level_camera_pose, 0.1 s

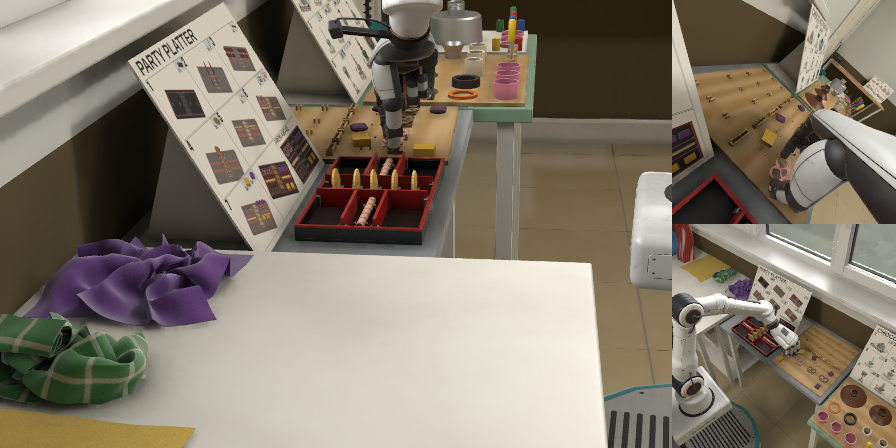R 72 499 1722, 1 100 1, -7 -1 100, 24, tips 21 35 176, 22 98 178, 9 63 94, -14 58 85, -30 57 76. Base. Camera 1266, -1 35 94, 100 4 0
R518625681501600501493499600024t500500500i500500500m500500500r500500500l500500500 B500500500

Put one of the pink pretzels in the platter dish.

R517618678501600501493499600009t500504499i500496499l501499501
